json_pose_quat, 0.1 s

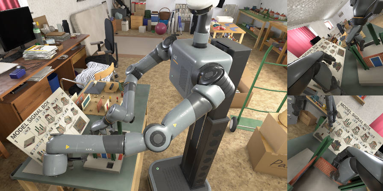R 560 -4 88, 5 -1 -100, 94 -33 5, 14, tips 17 31 123, 25 62 125, 6 62 125, -13 41 65. L 683 126 154, 3 -27 -96, -13 95 -27, 96, tips 17 13 122, 29 -106 123, 6 -107 125, -18 -107 121. Base. Camera 475 682 829, -20 -80 -57, -97 23 1
{"right": {"position": [0.560, -0.004, 0.088], "rotation": [0.017, 0.815, 0.579, 0.015], "gripper": 0.014, "thumb": [0.017, 0.031, 0.123], "index": [0.025, 0.062, 0.125], "middle": [0.006, 0.062, 0.125], "ring": [-0.013, 0.041, 0.065]}, "left": {"position": [0.683, 0.126, 0.154], "rotation": [0.008, -0.065, 0.989, -0.136], "gripper": 0.096, "thumb": [0.017, 0.013, 0.122], "index": [0.029, -0.106, 0.123], "middle": [0.006, -0.107, 0.125], "ring": [-0.018, -0.107, 0.121]}, "base": [0.000, 0.000, 0.000]}

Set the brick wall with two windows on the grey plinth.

{"right": {"position": [0.560, -0.004, 0.094], "gripper": 0.016, "thumb": [0.017, 0.030, 0.123], "index": [0.025, 0.064, 0.125], "middle": [0.006, 0.064, 0.125], "ring": [-0.013, 0.041, 0.066]}}
